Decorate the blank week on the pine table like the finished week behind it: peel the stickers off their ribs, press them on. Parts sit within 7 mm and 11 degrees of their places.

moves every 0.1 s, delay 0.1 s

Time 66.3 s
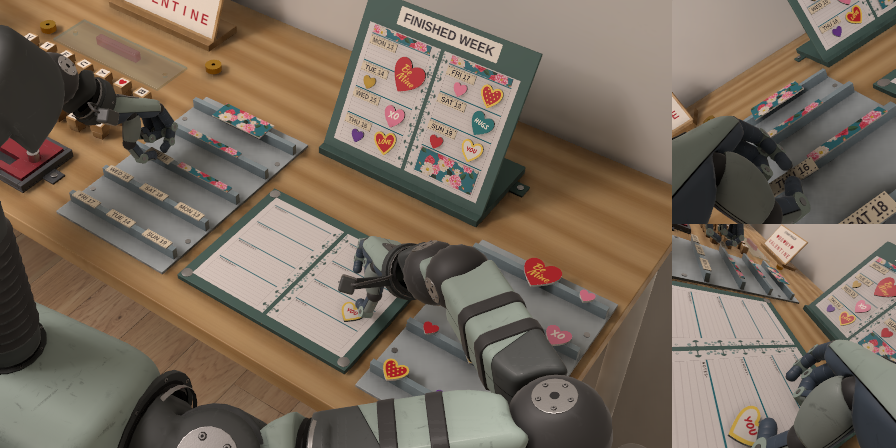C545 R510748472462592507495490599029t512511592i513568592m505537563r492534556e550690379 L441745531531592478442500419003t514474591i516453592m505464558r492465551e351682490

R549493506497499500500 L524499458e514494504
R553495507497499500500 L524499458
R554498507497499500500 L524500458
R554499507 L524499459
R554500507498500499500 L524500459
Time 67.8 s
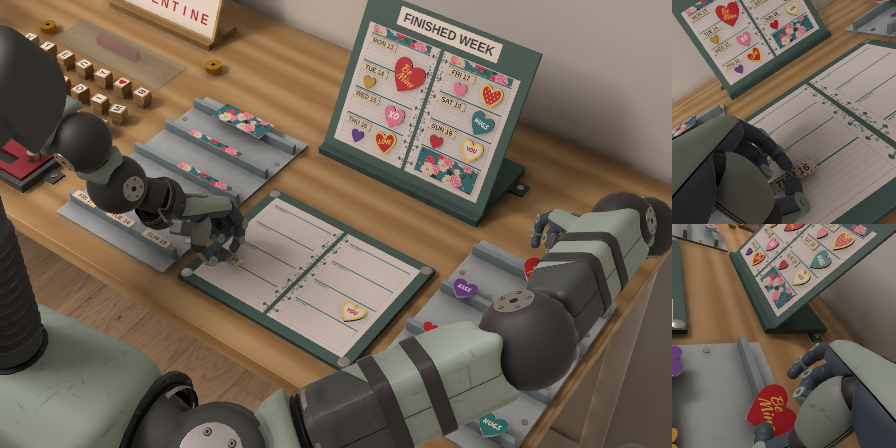C545 R567747480462593497492500600033t513508592i513570593m505537563r492534556e546688402 L468749486531593478442500419003t514474591i516453592m505464558r492465551e381670493

hold
L498500500
L498500500e498506503
Le498506503
hold
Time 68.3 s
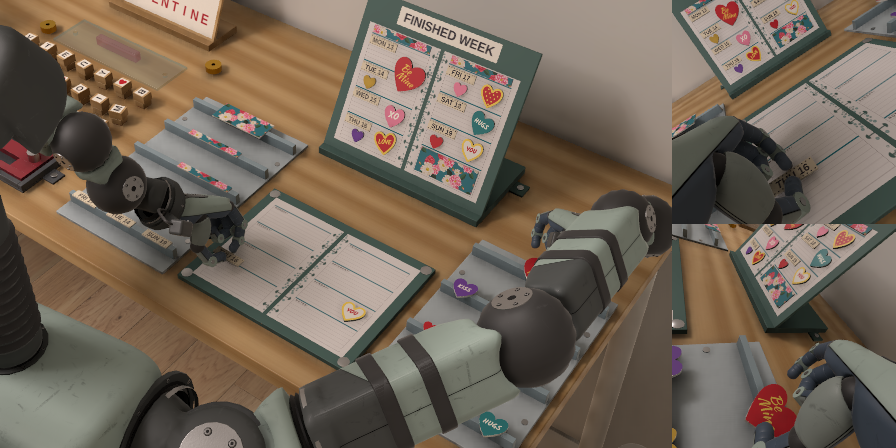C545 R568747480462593496491500600033t513508592i513570593m505537563r492534556e546688403 L468749487531593478442500419003t514474591i516453592m505464558r492465551e381670494

hold
R501503499505502495500 L499504500
R503508499510503490500 L498508499500499500500
R503510498513504489500 L498509499
R500510498512504489500 L499507499500499500500
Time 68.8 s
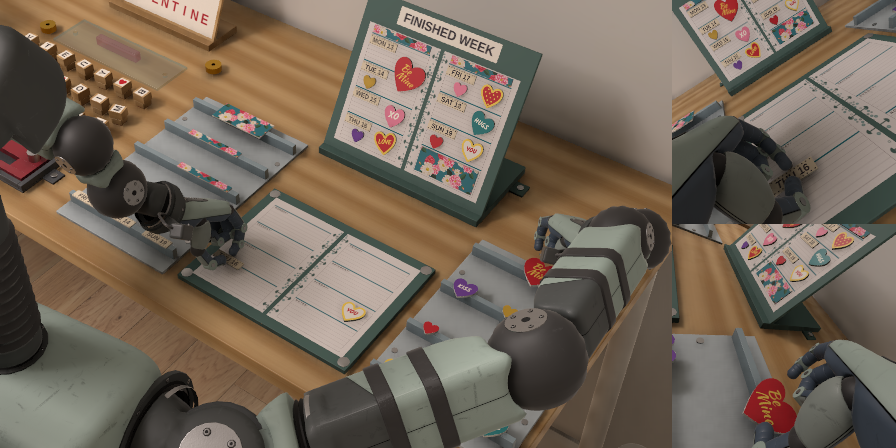C545 R569749480471595506494492599033t513508592i513570593m505537563r492534556e548688397 L467751487531593478443500418003t514474591i516453592m505464558r492465551e381672494

R498508500507502493500
R498505502 L499501500t501498500i500502499
R498504504 L499501500t500499500i500501500
R498501505 Lt500501500i500499500
hold
